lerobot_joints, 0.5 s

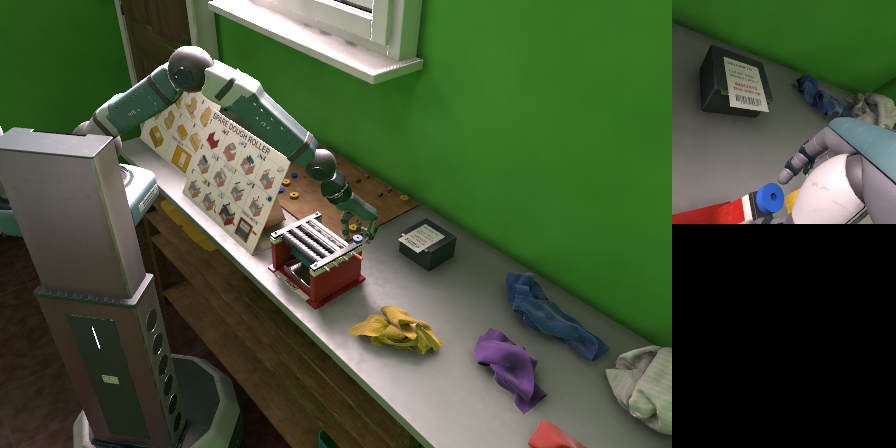R joints 89 46 86 14 -2, 82 -655 1011, -2 7 -100, 4 -100 -7, 24, tips 15 20 124, 15 74 125, 7 44 66. Torso joints 747. Base. Camera -1051 -747 1890, 80 11 -59, 15 -99 2
{"j1.pos": 89.3, "j2.pos": 46.1, "j3.pos": 86.4, "j4.pos": 14.4, "j5.pos": -1.7, "grip.pos": 25, "thumb_x.pos": 15.2, "thumb_y.pos": 19.8, "thumb_z.pos": 124.5, "index_x.pos": 15.0, "index_y.pos": 73.6, "index_z.pos": 125.4, "middle_x.pos": 6.7, "middle_y.pos": 44.0, "middle_z.pos": 66.2, "t1.pos": 747.4, "forward.pos": 0.0, "left.pos": 0.0, "turn_left.pos": 0.0}

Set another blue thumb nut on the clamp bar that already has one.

{"j1.pos": 88.8, "j2.pos": 44.9, "j3.pos": 86.7, "j4.pos": 15.5, "j5.pos": -1.8, "grip.pos": 24, "thumb_x.pos": 15.2, "thumb_y.pos": 20.0, "thumb_z.pos": 124.4, "index_x.pos": 15.1, "index_y.pos": 74.1, "index_z.pos": 125.8, "middle_x.pos": 5.7, "middle_y.pos": 43.4, "middle_z.pos": 74.2, "t1.pos": 747.4, "forward.pos": -0.1, "left.pos": 0.0, "turn_left.pos": 0.0}
